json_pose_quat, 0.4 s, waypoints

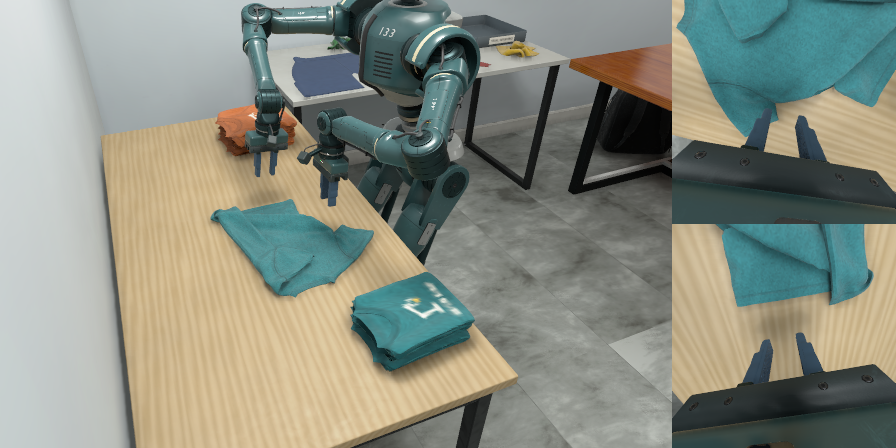R 439 -49 871, 13 -2 -99, 99 5 13, 34. L 340 175 882, 9 5 -99, 3 -100 -4, 34. Base. Camera 812 1251 1619, -34 -74 -57, -91 42 0
{"right": {"position": [0.439, -0.049, 0.871], "rotation": [0.053, 0.688, 0.723, 0.039], "gripper": 0.034}, "left": {"position": [0.340, 0.175, 0.882], "rotation": [0.023, -0.999, -0.013, -0.045], "gripper": 0.034}, "base": [0.000, 0.000, 0.000]}

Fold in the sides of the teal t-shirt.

{"right": {"position": [0.411, -0.014, 0.856], "rotation": [0.039, 0.710, 0.703, 0.031], "gripper": 0.033}, "left": {"position": [0.301, 0.196, 0.861], "rotation": [0.024, -0.973, 0.227, -0.025]}}
